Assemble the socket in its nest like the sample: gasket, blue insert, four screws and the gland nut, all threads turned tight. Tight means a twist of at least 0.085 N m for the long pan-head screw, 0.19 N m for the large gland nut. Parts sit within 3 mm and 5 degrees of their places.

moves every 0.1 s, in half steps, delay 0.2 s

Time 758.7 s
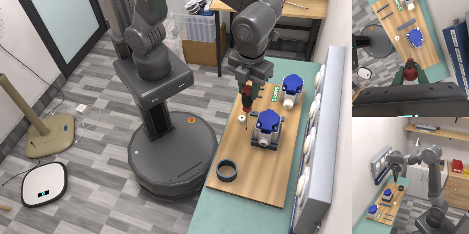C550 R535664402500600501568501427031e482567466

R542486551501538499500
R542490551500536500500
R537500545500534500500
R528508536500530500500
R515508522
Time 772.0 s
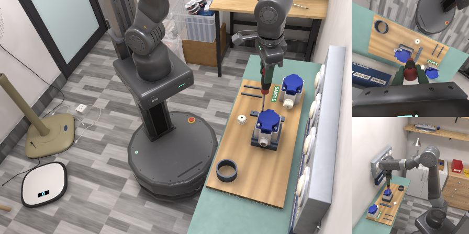C550 R549668417500600500494500600031e486568471

R497498500500398500500
R499498501500392500500
R499498501500392500500
R499498501500394500500
R499498501500394500500
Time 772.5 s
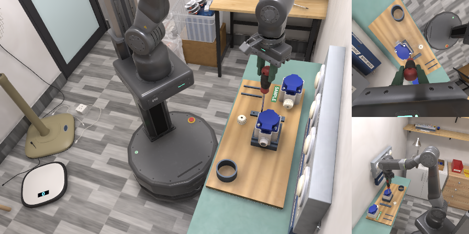C550 R549668417500600500424500565031e486568471

R499498501500392500500
R499498501500392500500
R499498501500392500500
R499498501500392500500
R499498501500394500500
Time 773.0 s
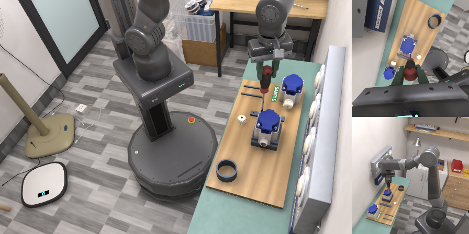C550 R549667417500600500404500471031e486568472

R497498503500394500500
R497498503500392500500
R497498503500392500500
R499498501500394500500
R496498501500394500500
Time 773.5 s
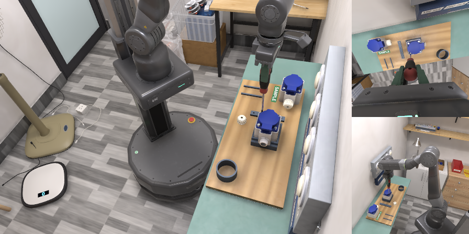C550 R549667418500600500473500404031e486568472

R496498501500392500500
R496498501500392500500
R497498500500392500500
R497498500500392500500
R497500500500394500500
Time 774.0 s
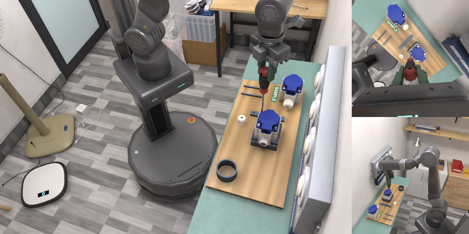C550 R549667418500600500566500425031e486568472

R496500501500394500500
R496500501500400500500
R497504500499436499500
R499510501
hold
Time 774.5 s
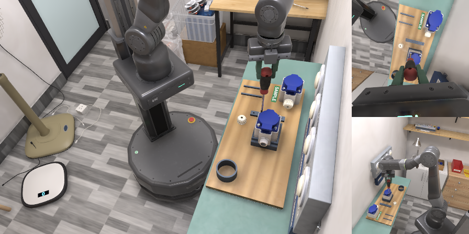C550 R549668418500600500600500509031e486568472

R499508501501500501500
hold
hold
R497508503500546500500
R497508503500590500500
